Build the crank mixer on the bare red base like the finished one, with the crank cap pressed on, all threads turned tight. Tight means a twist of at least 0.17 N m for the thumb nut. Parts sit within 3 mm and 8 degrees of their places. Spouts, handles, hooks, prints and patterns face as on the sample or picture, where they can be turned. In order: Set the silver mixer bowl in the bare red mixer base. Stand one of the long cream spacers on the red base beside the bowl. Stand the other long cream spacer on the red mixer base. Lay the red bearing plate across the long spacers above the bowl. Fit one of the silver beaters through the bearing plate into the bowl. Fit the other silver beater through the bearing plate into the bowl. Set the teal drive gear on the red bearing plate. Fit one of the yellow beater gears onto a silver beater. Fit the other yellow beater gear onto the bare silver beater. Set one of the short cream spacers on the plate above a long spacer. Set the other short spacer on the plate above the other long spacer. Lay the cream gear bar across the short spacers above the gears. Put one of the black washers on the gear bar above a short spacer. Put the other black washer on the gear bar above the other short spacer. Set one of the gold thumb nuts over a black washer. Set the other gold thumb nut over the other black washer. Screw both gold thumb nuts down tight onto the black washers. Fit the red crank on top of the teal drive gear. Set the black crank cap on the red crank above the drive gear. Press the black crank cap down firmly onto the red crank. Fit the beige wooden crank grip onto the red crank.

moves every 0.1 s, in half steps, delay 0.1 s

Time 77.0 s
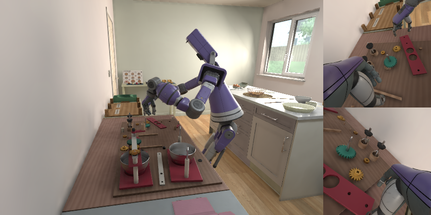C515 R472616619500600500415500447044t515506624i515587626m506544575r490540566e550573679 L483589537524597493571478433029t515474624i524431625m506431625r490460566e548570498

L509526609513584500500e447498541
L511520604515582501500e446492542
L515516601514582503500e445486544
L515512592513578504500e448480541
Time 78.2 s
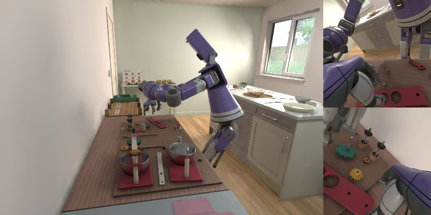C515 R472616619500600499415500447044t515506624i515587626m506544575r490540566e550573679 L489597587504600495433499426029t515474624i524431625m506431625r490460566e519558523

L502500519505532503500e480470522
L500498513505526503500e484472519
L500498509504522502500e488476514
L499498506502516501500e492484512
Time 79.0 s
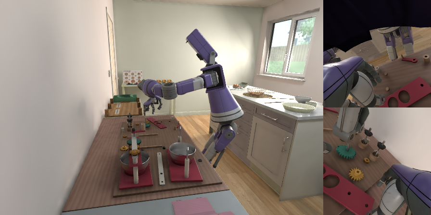C515 R472616619500600499415500447044t515506624i515587626m506544575r490540566e550573679 L490597593500600500413500451029t515474624i524431625m506431625r490460566e513549529

hold
R505500509500506500500 L497518501t500502500i500499500m500498500e499500502
R509500518502510501500 L496538505t500508500i500493500m500493500
R508502515 L493560510t500513500i500488500m500487500
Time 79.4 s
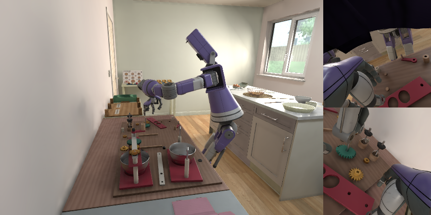C515 R473616620500600500414500449044t515506624i515587626m506544575r490540566e551574681 L489599593500600500413500451031t515476624i524430625m506430625r490460566e513550530

R504500506500502500500 L492566512t500517500i500484500m500484500
L493560510
L495544506m500494500
L498522504
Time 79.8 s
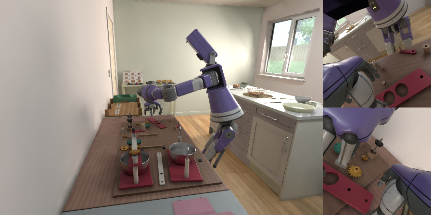C515 R473616621500600500413500451044t515506624i515587626m506544575r490540566e552574681 L488611595500600500413500451064t515493624i524414625m506414625r490460566e513555534

hold
hold
hold
R498520499 L500522500505498503500
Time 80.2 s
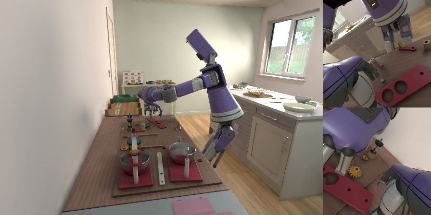C515 R473616621500600500413500451044t515506624i515587626m506544575r490540566e552574681 L488613595500600500413500451067t515494624i524413625m507413625r490460566e513556534

R500538500 L502544501510498507500
R500544500 L502550501
R500536500 L500540500505500503500e504512500
R500532500 L501534503
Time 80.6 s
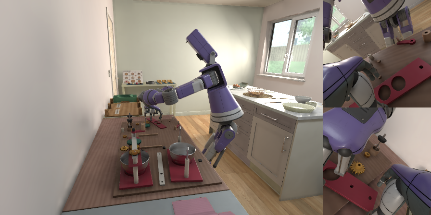C515 R473624621500600500413500451044t515506624i515587626m506544575r490540566e553576680 L488621596497600505413500451067t515494624i524413625m507413625r490460566e515560533

R502528501 L500530500
R500516500
L500506500
L500500500
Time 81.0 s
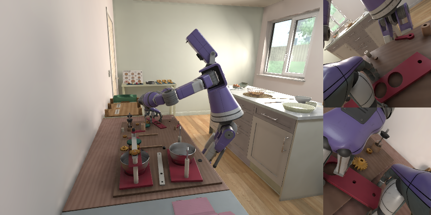C515 R473628621500600500413500451044t515506624i515587626m506544575r490540566e553578679 L488625596497600505413500450067t515494624i524413625m507413625r490460566e515561534

Rt500504500i500499499
Rt500507500i500497499
Ri500495500
Rt500504500i500494500
Rt500504500i500494500
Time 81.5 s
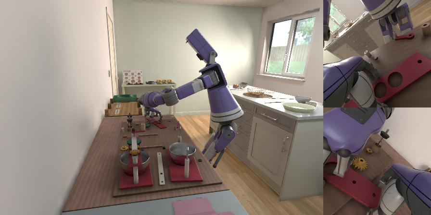C515 R473628621500600500413500451035t515513624i515582625m506544575r490540566e553578679 L488625596497600505413500450067t515494624i524413625m507413625r490460566e515561534

Ri500495500
Rt500502500i500497500m500500499
Rt501510499i501490499m500500497r500500498
Rt501518498i502482498r500500497
Rt501520497i502480497m500500497
Rt501521496i502479496m500500497r500500497
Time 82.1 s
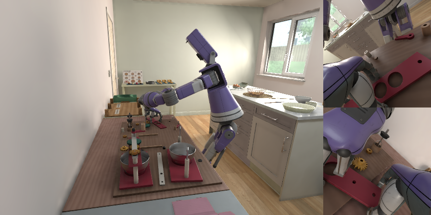C515 R473627621500600500413500451032t515514624i515578625m506544572r490540563e553578679 L488625596497600505413500450067t515494624i524413625m507413625r490460566e515561534

Rt501522496m500500497r500500497
Rm500500497
Ri502479496m500500497r500501497
hold
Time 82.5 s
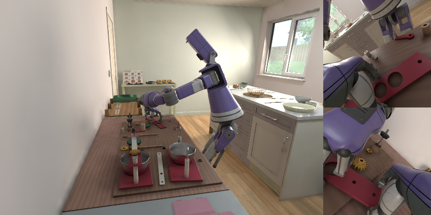C515 R473627621500600500413500451031t515515624i515578625m506544568r490540560e553578679 L488625596497600505413500450067t515494624i524413625m507413625r490460566e515561534

Rm500500497r500501497
R500494500
R500486500m500500497r500501498
R500480500
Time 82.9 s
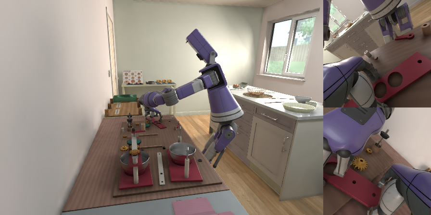C515 R473626621500600500413500451031t515515624i515578625m506544564r490542557e553578679 L488625596497600505413500450067t515494624i524413625m507413625r490460566e515561534

R500480500
R500486500
hold
R500500500501500498500
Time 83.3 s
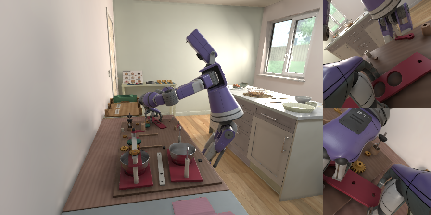C515 R473624621500600500413500451031t515515624i515578625m506544563r490542556e553577680 L488625596497600505413500450067t515494624i524413625m507413625r490460566e515561534

hold
hold
hold
Lt500495500i500503500m500503500
Lt500493500i500505500m500505500
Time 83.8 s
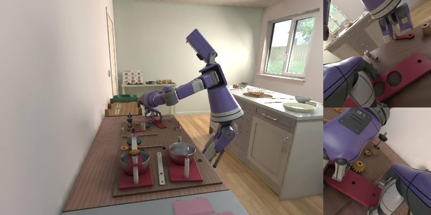C515 R473624621500600500413501451031t515515624i515578625m506544563r490542556e553576680 L488625596497600505413500450065t515493624i524413625m507413625r490460566e515561534

Lt500493500i500505500m500505500
Lt500495500i500505500m500505500
Lt500496500i500505500m500505500
Lt500496500i500505500m500505500
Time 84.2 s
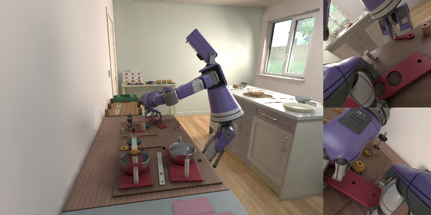C515 R473624621500600500413501451031t515515624i515578625m506544563r490542556e553576680 L488625596497600505413500450053t515487624i524419625m506419626r490460566e515561534

Lt500495500i499502500m500502499
Lt501481498i499507499m500507498r500500498
Lt502469493i499513498m499513496r500500497
Lt503467492i499516497m499515496r500500497
Lt503467491i499518497m499517496r500500497
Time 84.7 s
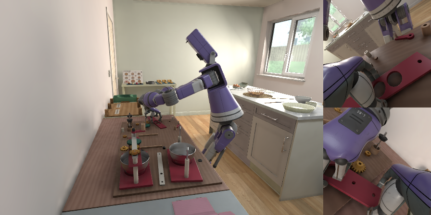C515 R473624621500600500413501451031t515515624i515578625m506544563r490542556e553576680 L488625596497600505413500450049t515484624i524420625m506420625r490460564e515561534

Lr500500497
Lr500500497
Li498518497r500500497
hold
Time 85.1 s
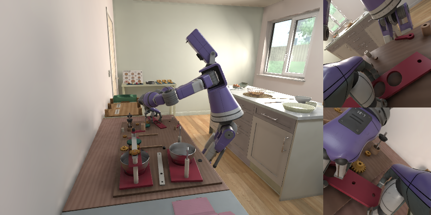C515 R473624621500600500413501451031t515515624i515578625m506544563r490542556e553576680 L488625596497600505413500450049t515484624i524421625m506421625r490460560e515561534

Rt501516498i501484498m500501500r500501500 Lt502467491r500499498
Rt500505500i500495500r500501500
Rt500499500i500501500m500499500r500499500
Rt500499500m500499500r500499500 Lr500499498
Rt500499500i500502500
Rt500498500i500502500
Rt500495500i500505500m500500502r500500501
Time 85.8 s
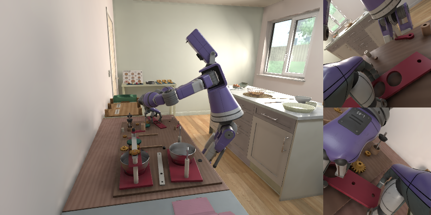C515 R473624621500600500413501451035t515512624i514581625m506544563r490542556e553576680 L488626596497600505413500450049t515484624i524421625m506421625r490458556e515561534

Rt500491500i500509500m500500506r500499505
Rm500499507r500499505
Rm500500506r500499506
Rm500500505r500499505
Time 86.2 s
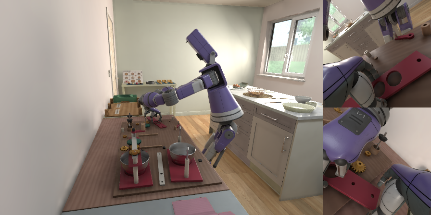C515 R473624621501600500413501451047t515504625i514590626m506543570r490541561e553576680 L488626596497600505413500450049t515484624i524421625m506421625r490458556e515561534

hold
Rm500500502r500500502
hold
hold
R500476500 L500478500
